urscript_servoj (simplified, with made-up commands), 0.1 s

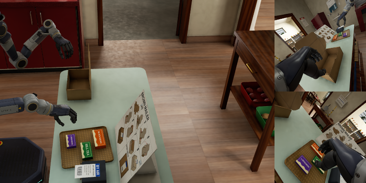R joints 89 81 -101 107 75 -32 -3, 483 -333 891, 24 1 -97, 90 39 22, 36, tips 15 21 124, 21 72 125, 4 73 125, -12 73 121, -28 75 109. L joints 51 26 -16 97 75 -103 -53, 446 256 914, 18 -41 -89, -58 69 -43, 36, tips 15 -21 125, 21 -72 125, 4 -72 125, -13 -72 121, -28 -75 109. Torso joints 530. Base. Camera 635 -1626 2054, 12 79 -60, 99 -12 4
right: servoj([1.5606, 1.4183, -1.7701, 1.8750, 1.3161, -0.5583, -0.0552])
right: rq_move(159)
right: set_thumb([0.015, 0.021, 0.124])
right: set_index([0.021, 0.072, 0.125])
right: set_middle([0.004, 0.073, 0.125])
right: set_ring([-0.012, 0.073, 0.121])
right: set_little([-0.028, 0.075, 0.109])
left: servoj([0.8971, 0.4536, -0.2779, 1.6921, 1.3059, -1.8021, -0.9278])
left: rq_move(160)
left: set_thumb([0.015, -0.021, 0.125])
left: set_index([0.021, -0.072, 0.125])
left: set_middle([0.004, -0.072, 0.125])
left: set_ring([-0.013, -0.072, 0.121])
left: set_little([-0.028, -0.075, 0.109])
set_torso([0.530])
set_base([0.000, 0.000, 0.0000])

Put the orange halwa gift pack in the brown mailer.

right: servoj([1.5548, 1.4181, -1.7685, 1.8792, 1.3008, -0.5619, -0.0381])
right: set_thumb([0.015, 0.022, 0.124])
right: set_little([-0.028, 0.074, 0.109])
left: servoj([0.8997, 0.4572, -0.2761, 1.6815, 1.3077, -1.8035, -0.9342])
left: set_thumb([0.015, -0.021, 0.124])
left: set_middle([0.004, -0.073, 0.125])
set_base([-0.007, -0.032, 0.0003])
